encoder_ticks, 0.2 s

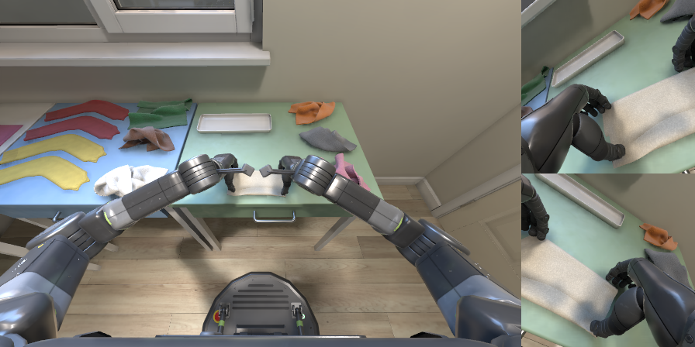R joints 44 30 -54 120 -162 88 -116, 466 -73 775, 3 14 -99, 100 0 3, 74, tips 15 0 124, 21 89 126, 4 89 125, -13 89 121, -27 89 109. L joints 48 36 -59 120 21 -83 68, 474 91 777, 6 -14 -99, -100 0 -6, 65, tips 15 -3 124, 21 -83 125, 4 -83 125, -13 -84 122, -28 -86 110. Torso joints 215. Base. Head 0 48. Camera 128 0 1290, 58 0 -82, 0 -100 0
2546,2390,1433,3410,210,3045,732,74,15,0,124,21,89,126,4,89,125,-13,89,121,-27,89,109,2595,2454,1379,3414,2287,1102,2823,65,15,-3,124,21,-83,125,4,-83,125,-13,-84,122,-28,-86,110,215,0,0,2048,2049,2594

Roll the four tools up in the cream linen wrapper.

2540,2392,1429,3413,203,3042,735,78,15,-1,125,21,91,125,4,92,125,-13,91,121,-28,92,108,2589,2456,1374,3418,2276,1104,2826,72,14,2,123,21,-85,125,4,-86,125,-13,-86,122,-28,-89,110,214,0,0,2048,2050,2594
